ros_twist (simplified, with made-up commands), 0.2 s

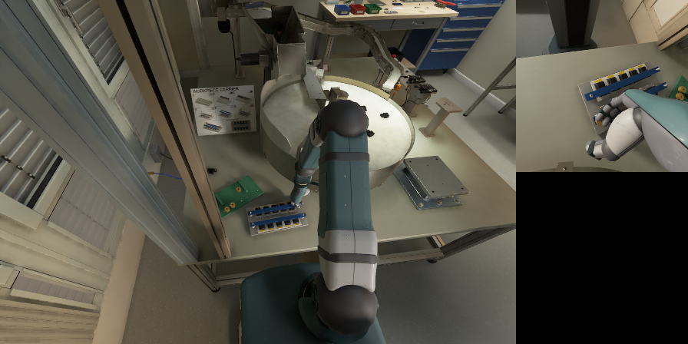R 500 -89 84, 32 -51 -80, -43 68 -60, 37, tips 15 19 124, 23 71 125, 6 72 124. Base. Camera 14 167 919, 62 -5 -79, -8 -100 0

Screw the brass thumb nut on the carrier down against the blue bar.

twist: {linear: {x: -0.037, y: -0.004, z: -0.001}, angular: {x: 0.00, y: 0.01, z: -1.91}}
gripper: {position: 0.043}
thumb: {thumb_x: 0.000, thumb_y: 0.000, thumb_z: 0.000}
index: {index_x: 0.000, index_y: 0.005, index_z: 0.000}
middle: {middle_x: 0.005, middle_y: 0.004, middle_z: 0.000}
cmd_vel: {linear: {x: 0.000, y: 0.000}, angular: {z: 0.00}}
